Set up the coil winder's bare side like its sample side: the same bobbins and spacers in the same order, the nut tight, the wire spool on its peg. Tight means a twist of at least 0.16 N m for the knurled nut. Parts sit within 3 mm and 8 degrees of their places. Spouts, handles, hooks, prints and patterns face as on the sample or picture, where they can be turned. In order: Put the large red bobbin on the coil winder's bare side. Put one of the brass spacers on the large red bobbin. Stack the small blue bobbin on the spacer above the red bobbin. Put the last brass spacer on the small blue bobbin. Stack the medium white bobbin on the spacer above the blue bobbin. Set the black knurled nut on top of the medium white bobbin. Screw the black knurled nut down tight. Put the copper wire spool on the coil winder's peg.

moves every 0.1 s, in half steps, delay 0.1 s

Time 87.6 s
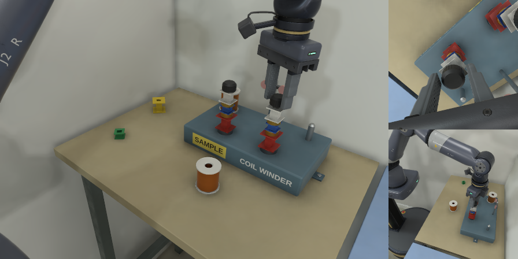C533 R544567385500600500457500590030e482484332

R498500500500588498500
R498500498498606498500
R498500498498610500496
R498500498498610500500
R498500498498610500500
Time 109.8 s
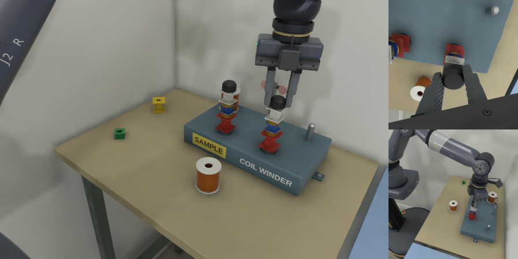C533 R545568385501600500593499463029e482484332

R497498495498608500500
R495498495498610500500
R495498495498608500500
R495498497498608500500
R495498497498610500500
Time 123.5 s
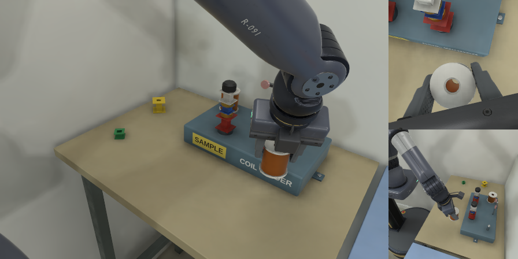C533 R546580362506591540599500485052e484474311

R575474554500492498500
R564478568500492498500
R553482580500492498500
R544484586502492498500
R534490586502494500500
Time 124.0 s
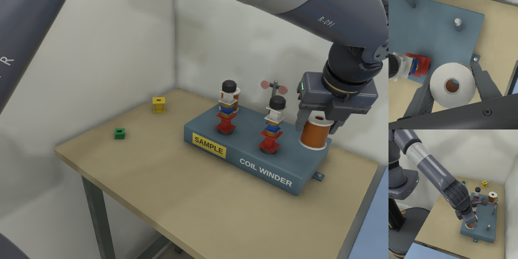C533 R566575382503591540600500494052e495489321

R526496583502496500500
R519500567
R511504545500498498500
R504500521
hold
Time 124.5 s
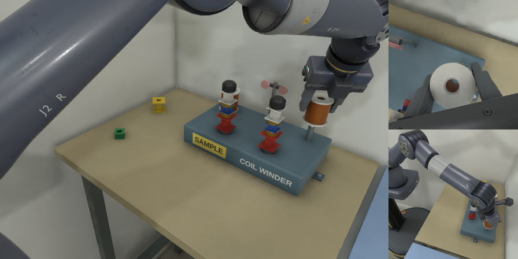C533 R570577398501592540600500497052e499502330

hold
hold
R498502498
R498510498
R498516498
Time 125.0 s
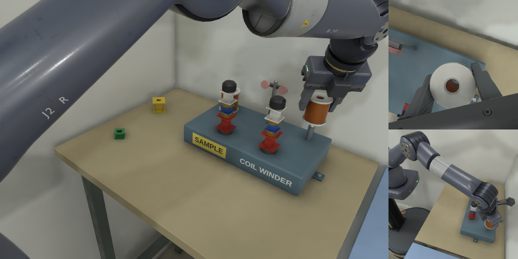C533 R570578397502591541600500497052e499502330

R498514498
R498512498
R498512498
R498514498
R498512498
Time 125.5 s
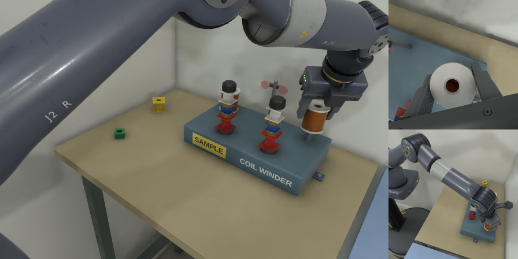C533 R570583397502591541600500497052e500504331

R498512498
R498512498
R498512498
R498510498
R498510498
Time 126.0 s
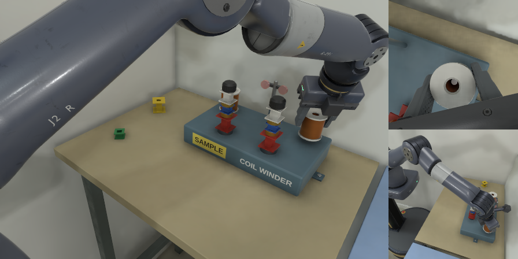C533 R570588397501591541600500497052e501506331

R500508498
R500504498
hold
hold
R498498498500502500523
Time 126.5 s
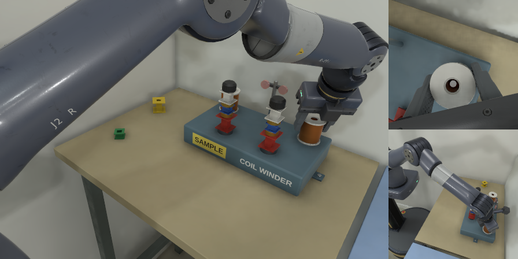C533 R570590397501591541600500497052e501507331

hold
R498498498500500500500
hold
R498500500
hold
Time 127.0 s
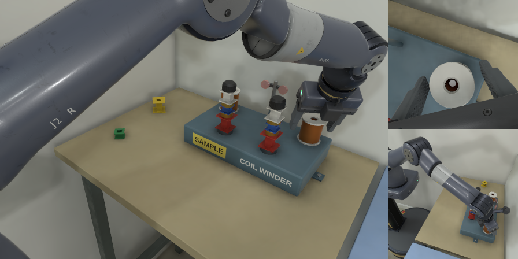C533 R570590397502591541600500496075e501507331

R498496500
R497486495
R498474489
R498460481
R497450473
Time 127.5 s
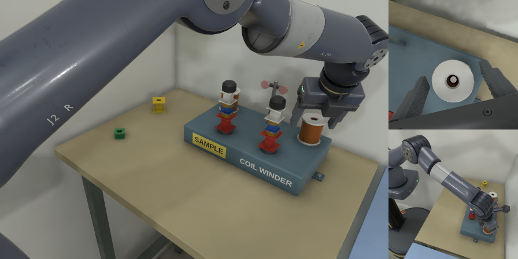C533 R570585395502591541600500496075e500503330

R497436463
R497428454
R496426450
R495436452
R497450463
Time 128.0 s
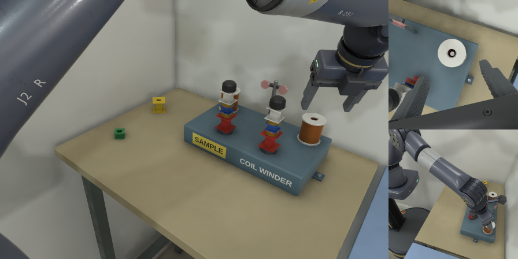C533 R569567384502591541600500496075e496490322

R500466471
R497482485
hold
hold
hold
R485492501496502499472
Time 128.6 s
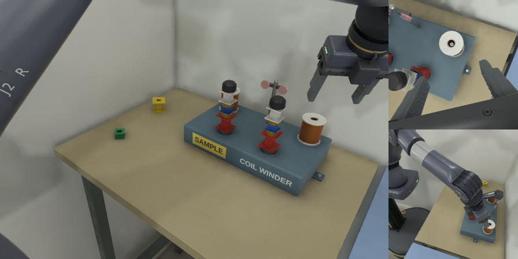C533 R569562380502591541600500496075e495487319

R471486502490506500500
R456480505482512500500
R447482508473518503500
R443484509469518504500
R444488507466518505500
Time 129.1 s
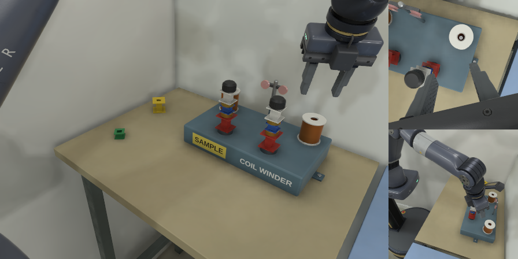C533 R559559382504597525599500486047e486482324

R440492506468520506500
R439500508472518507500
R452516507481512504500
R471532504489506502500
R488536500
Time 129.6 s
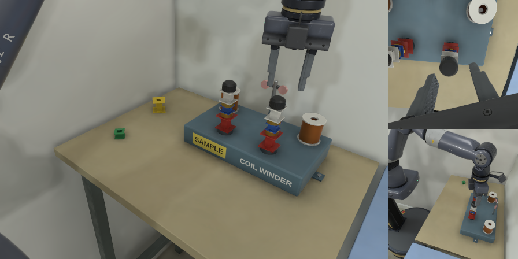C533 R545560385501600501596499471047e481482331

R496532497
R499528496
R500520498
R498512498
hold
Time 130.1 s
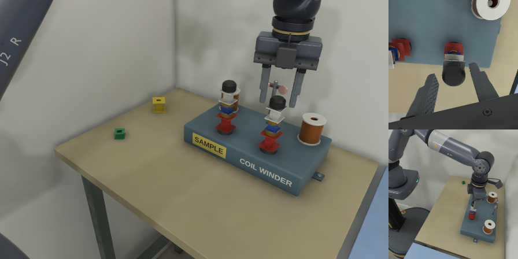C533 R544568385501600500596499471047e482484332

hold
R500496500
hold
R498498498500500500478
R498498498500502500500
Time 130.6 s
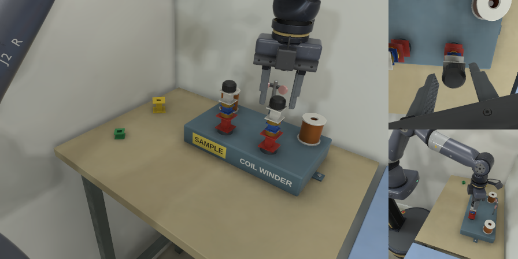C533 R544568385501600500596499471046e482484332

R498498498500512500500
R498498498500550500500
R498498500500588500500
R498498500498606500500
R498500500498610500491
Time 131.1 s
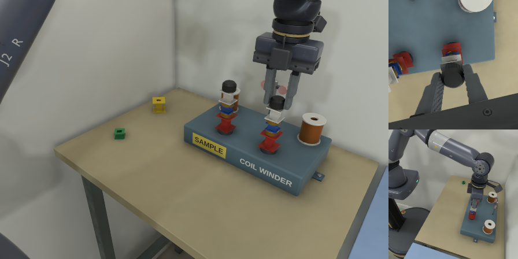C533 R544568385500600500573499432030e483484332

R498500498500610498490
R498498498500602498490
R498498498498566498500
R498498498498524500500
R498498498500506500500
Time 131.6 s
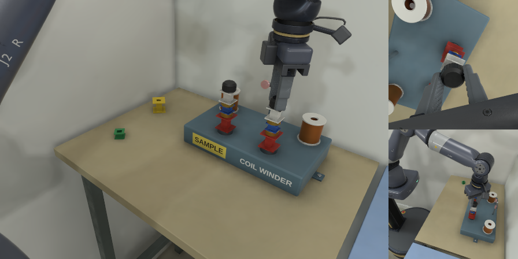C533 R544568385501600500502500400030e483484332

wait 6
R501498496
hold
hold
R501498496500500500523
hold
hold
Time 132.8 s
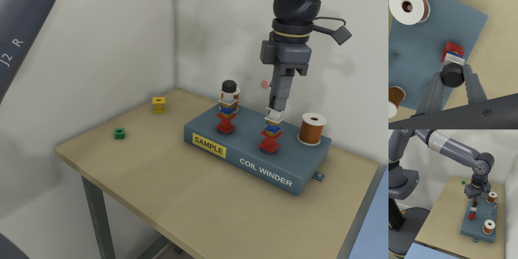C533 R544568385500600500502500400036e483484332

hold
hold
hold
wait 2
R496492497
R496480497
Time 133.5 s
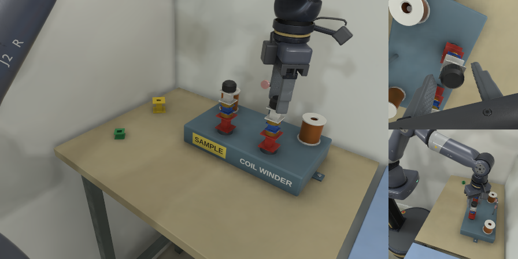C533 R544568384500600500501500400052e482484332

R493468493
R486456487
R478446479
R467438471
R458434465
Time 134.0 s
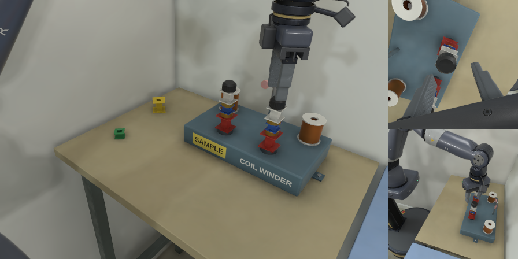C533 R541557381500600500501500400052e477476327

R459440463
R464450468
R473464474
R483478484
R493490493
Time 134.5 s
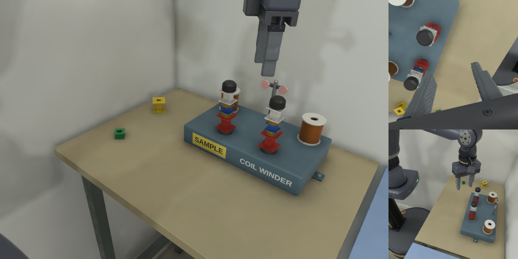C533 R531544373500600500501500400052e468467319

hold
hold
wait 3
R500500500
hold
hold
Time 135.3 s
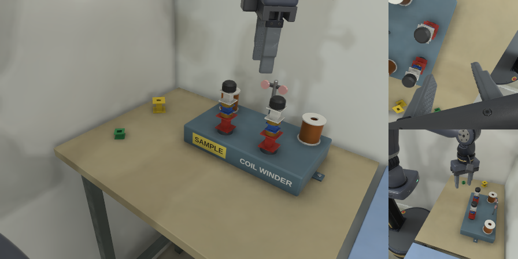C533 R531544373500600500501500400052e468467319

hold
R498498498
hold
hold
hold
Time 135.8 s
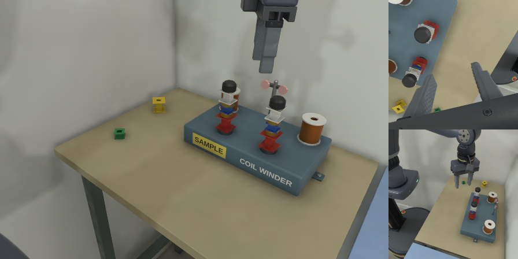C533 R531543373500600500501500400052e468467319

hold
hold
hold
hold
hold
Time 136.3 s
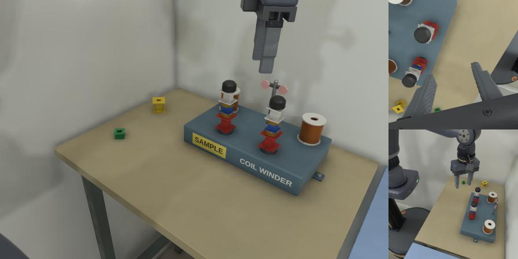C533 R531543373500600500501500400052e468467319

done
